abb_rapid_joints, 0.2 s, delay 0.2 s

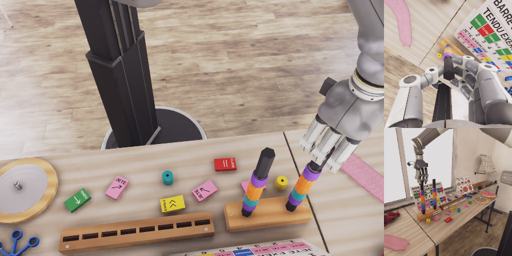R joints 5 61 -41 62 14 81 43, 702 -298 362, 0 0 -100, -33 -94 0, 21, tips 0 -21 175, 30 17 177, 0 23 178, -30 16 176. Torso joints 981. Base. Camera 609 -735 896, -27 53 -80, 89 46 0
MoveAbsJ [4.7,60.7,-41.0,62.4,14.4,81.5,42.5], vmax, fine, tool0;
g_MoveTo 20.8;
Set_thumb [0.0,-21.2,174.6];
Set_index [30.3,17.0,176.6];
Set_middle [0.0,22.9,178.3];
Set_ring [-30.3,16.4,176.4];
Set_torso [981.0];
Set_base [0.0,0.0,0.0];

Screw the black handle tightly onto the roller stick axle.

MoveAbsJ [0.7,65.1,-52.3,61.5,23.0,87.1,83.0], vmax, fine, tool0;
g_MoveTo 5.7;
Set_thumb [0.0,-16.0,172.8];
Set_index [30.3,16.4,176.6];
Set_middle [0.0,13.9,175.3];
Set_ring [-30.3,16.3,176.4];
Set_torso [980.0];
Set_base [0.2,0.0,0.0];
